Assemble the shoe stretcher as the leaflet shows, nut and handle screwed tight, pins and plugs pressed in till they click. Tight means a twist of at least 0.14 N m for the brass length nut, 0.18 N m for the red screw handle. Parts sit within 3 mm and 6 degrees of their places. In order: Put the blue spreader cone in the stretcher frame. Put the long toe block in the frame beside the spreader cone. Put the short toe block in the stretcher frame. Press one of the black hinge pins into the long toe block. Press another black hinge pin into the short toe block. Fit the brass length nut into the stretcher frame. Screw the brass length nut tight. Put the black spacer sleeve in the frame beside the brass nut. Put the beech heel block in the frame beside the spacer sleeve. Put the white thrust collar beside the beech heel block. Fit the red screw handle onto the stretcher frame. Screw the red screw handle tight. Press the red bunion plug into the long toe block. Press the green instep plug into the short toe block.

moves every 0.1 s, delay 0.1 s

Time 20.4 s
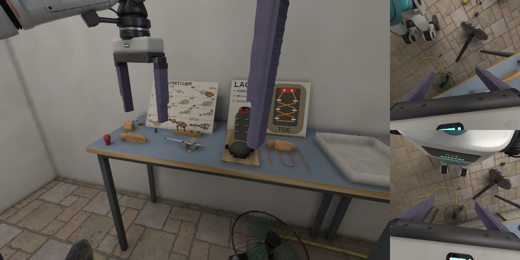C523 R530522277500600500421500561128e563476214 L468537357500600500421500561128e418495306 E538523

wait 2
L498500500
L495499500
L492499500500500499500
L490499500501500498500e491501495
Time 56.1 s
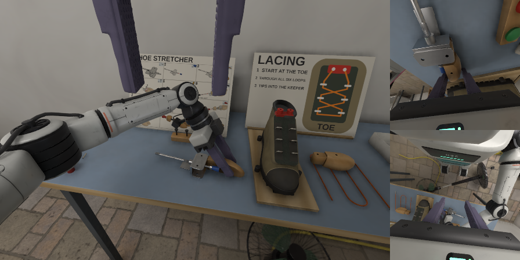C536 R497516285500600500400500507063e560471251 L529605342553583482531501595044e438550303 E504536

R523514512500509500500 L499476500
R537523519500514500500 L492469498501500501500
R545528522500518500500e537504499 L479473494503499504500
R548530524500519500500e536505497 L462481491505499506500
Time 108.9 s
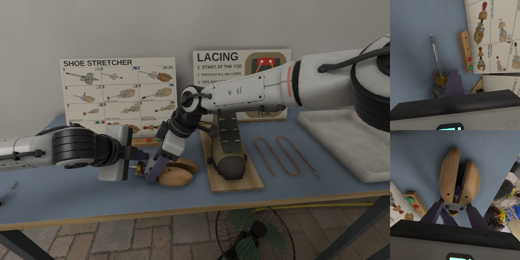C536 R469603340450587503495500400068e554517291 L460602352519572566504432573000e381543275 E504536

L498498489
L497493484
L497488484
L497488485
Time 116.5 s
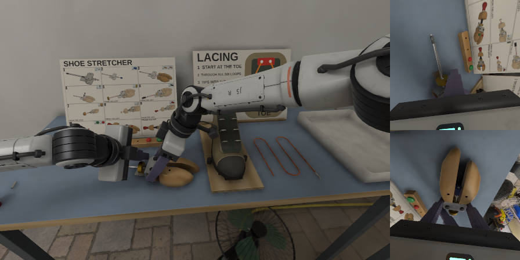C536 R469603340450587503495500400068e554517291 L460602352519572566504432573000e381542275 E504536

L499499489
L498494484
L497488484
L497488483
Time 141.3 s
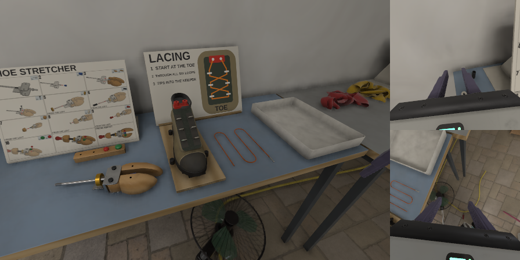C536 R595575300513594532553520418084e637528229 L305582365478550584597500525043e366540248 E504536

R500500501 L499500498 B500500480
R499500501
L498500497
hold
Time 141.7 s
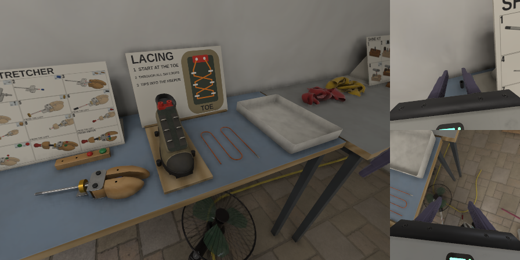C536 R595575301513594532553520418084e637527226 L304582365477550584597500526043e367540251 E504536

R500500500
hold
hold
L501502501500500500497
L505509504
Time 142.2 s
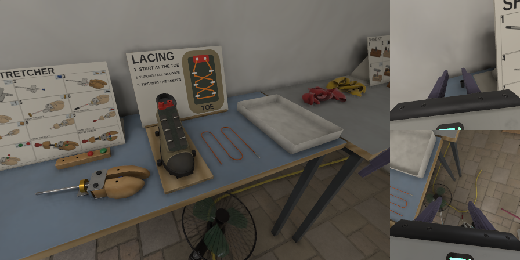C536 R595575301513594532553520418084e637527226 L304582364478550584597500526043e367540250 E504536

L509517509500501500500
L509520510500502500500
L508518508
L505510505
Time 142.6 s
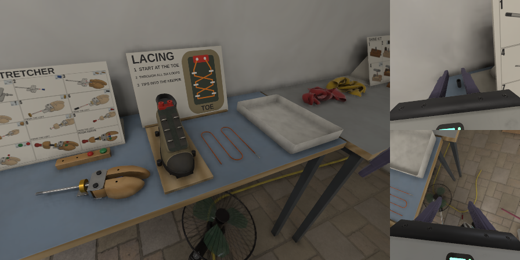C536 R595575301513594532553520418084e637527226 L307588367479550584597500524040e368542253 E504536

hold
L500500500
hold
hold
L500512500e502510502
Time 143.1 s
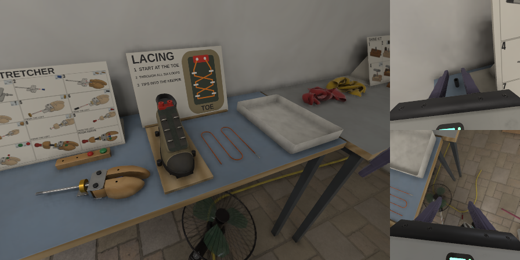C536 R595575301513594532553520418084e637527226 L308591369479550584597500524040e368543254 E504536

L499523500e503518504
L499526499
L500520499
L500513500
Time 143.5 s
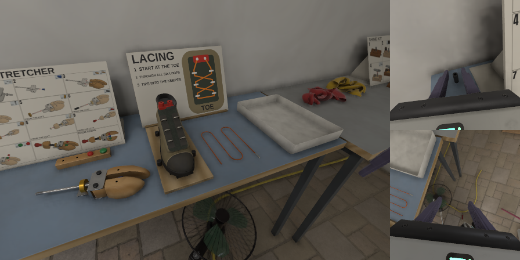C536 R595574301513594532553520418084e637527226 L308599369479550584597500524040e369548255 E504536

L499509500
L500505500
hold
hold
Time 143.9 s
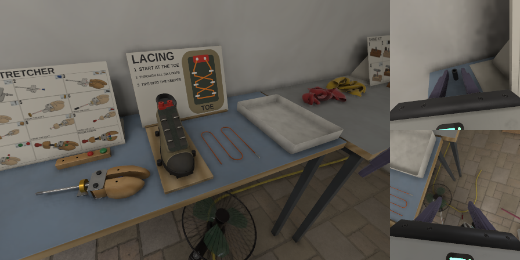C536 R595575301513594532553520418084e637527226 L308603369479550584597500524040e370551257 E504536

hold
hold
L500500500500500500460
hold
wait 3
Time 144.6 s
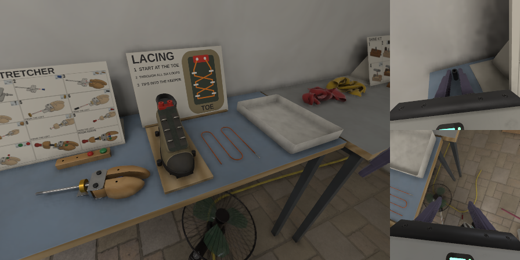C536 R595575301513594532553520418084e637527226 L308603369479550584597500524016e370550257 E504536

hold
L500495500
L500486500e497497495
L499476499
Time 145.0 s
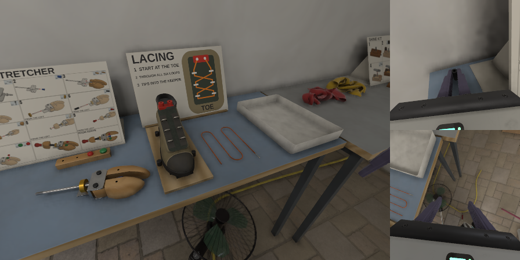C536 R595575301513594532553520418084e637527226 L308602369479550584597500524015e370550256 E504536

L498468499
L498463499
L498461499
L498463499
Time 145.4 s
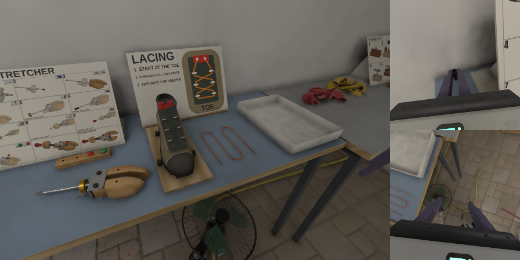C536 R595575301513594532553520418084e637527226 L308589368479550584597500524015e368546253 E504536

L499469500
L499480500
L499491500
hold
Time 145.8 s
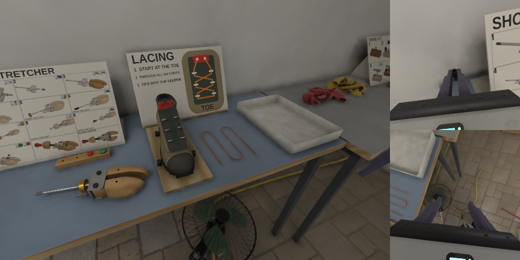C536 R595575301513594532553520418084e637527226 L307576368479550584597500524015e368542252 E504536

hold
B500500501
B500500510
B500500526
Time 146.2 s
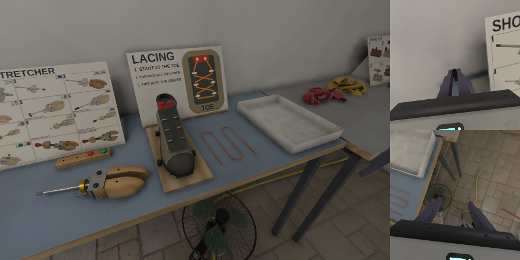C536 R595575301513594532553520418084e637527226 L307575368479550584597500524015e368542253 E504536

L499500499 B500500543
R499500501 L498500498 B500500555
R499500501 B500500562
L499501499 B500500562
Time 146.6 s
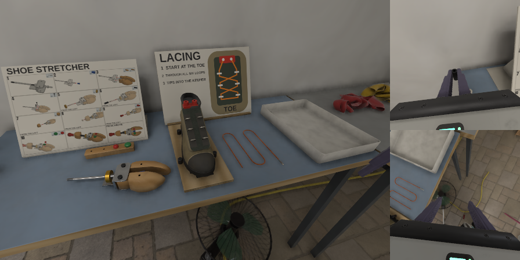C536 R595575301513594532553520418084e637527223 L306575368479550584597500524015e369542255 E504536

B500500556
B500500545
L501499501 B500500530
L502499502 B500500512
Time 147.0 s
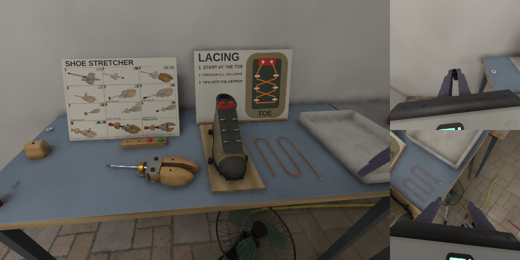C536 R595575301513594531553520418084e637527225 L306575367479550584597500524015e368542254 E504536

R501500499 L503499503
hold
hold
L499501499
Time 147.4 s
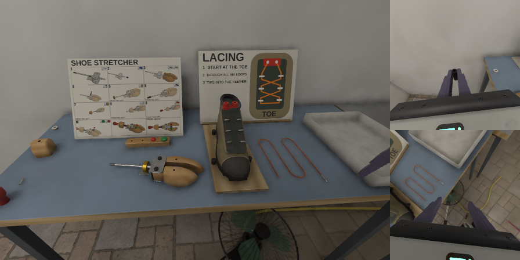C536 R595575301513594532553520418084e637527226 L307575368479550584597500524015e368542252 E504536

hold
hold
hold
L517501506497509507500
L536503512495518514500
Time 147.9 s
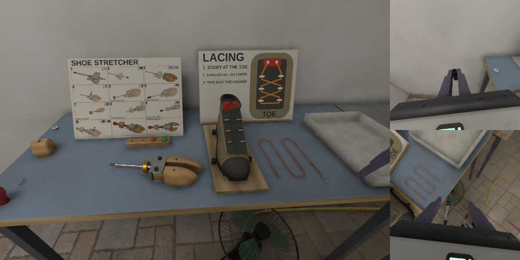C536 R595575301513594532553520418084e637527226 L307575368479550584597500524015e368542252 E504536

L547504515493523518500
L550505514492526520500
L551504514493527520500
L551504512494528520500
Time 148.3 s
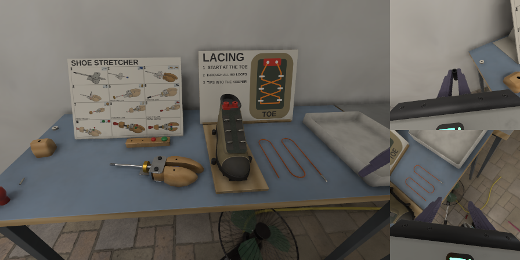C536 R595575301513594532553520418084e637527226 L325577374493555583596527490015e368542253 E504536

L551504509495528520500
L549503507496528520500
Re500500500 L548504505497528520500e503496508
L548503503497528520500e504495508
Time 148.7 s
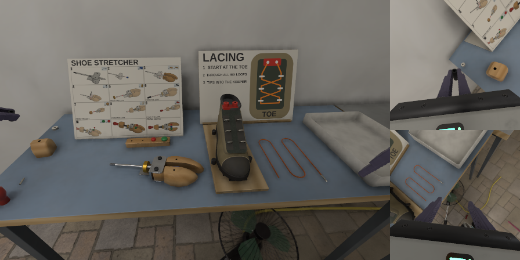C536 R595575301513594532553520418084e637527226 L347579378509562578571551451015e369542256 E504536

L547502500498529519500e504496509
L545503499499529519500
L543503497500529518500
L543503496500529518500
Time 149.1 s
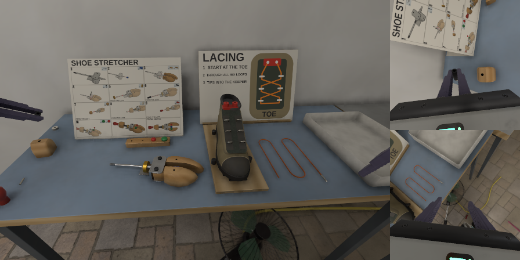C536 R595575301513594532553520418084e637527226 L368580379522569569525564428015e371540259 E504536

L541502494501529518500
L540502493501530518500
L538502492501530517500
L536503491502530517500
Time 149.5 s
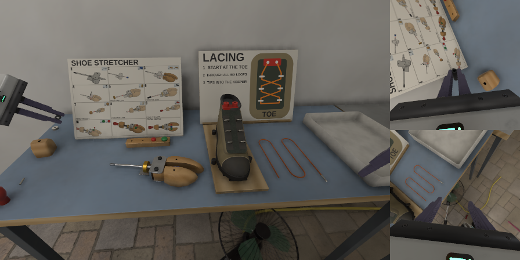C536 R595575301513594532553520418084e637527226 L386581377530576558473565429015e373539263 E504536

L534503489503531516500e505495508
L533502488503531516500
L532502488502531515500
L530503487502531515500
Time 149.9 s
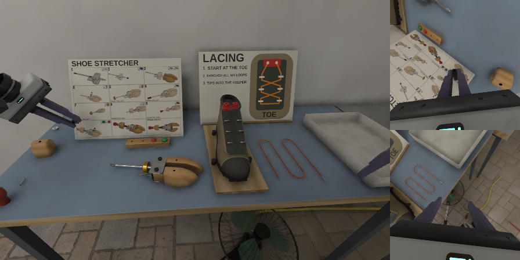C536 R595575301513594532553520418084e637527226 L402583372534582546430555455015e375538267 E504536

L528502486503531514500
L525502486503531514500
L524502485503532513500e507494508
L523503485503532513500
